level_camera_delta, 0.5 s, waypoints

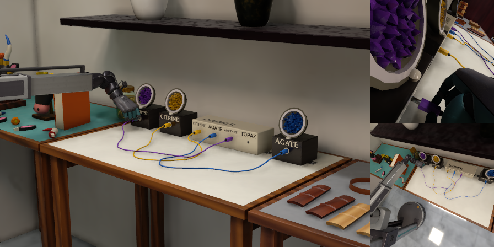R -243 641 2594, 17 97 17, 71 0 -70, 0, tips 16 35 104, 19 59 104, 7 33 70, -8 29 65, -17 31 57. Base. Camera 674, 0 24 97, 100 1 0

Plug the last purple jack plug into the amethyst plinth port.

R514500516500500500500t504524484i506477480m500500500r500501499l501500501 B500500500
